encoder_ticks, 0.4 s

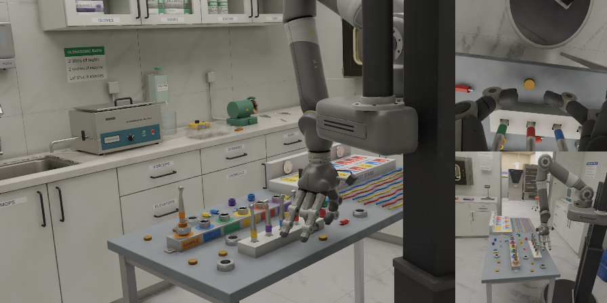R joints -14 53 -2 139 -3 -14 -96, 343 62 860, 0 0 -100, -48 88 0, 39, tips 0 -33 158, 30 124 157, 0 30 160, -30 124 157. Torso joints 940. Base. Camera -856 693 1338, 94 -30 -19, -31 -95 -6
1887,2647,2030,3632,2015,1892,958,39,0,-33,158,30,124,157,0,30,160,-30,124,157,940,0,0,2048

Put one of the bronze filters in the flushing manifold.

1884,2680,2027,3618,2021,1871,966,29,0,-28,158,30,125,158,0,25,160,-30,125,158,940,0,0,2048
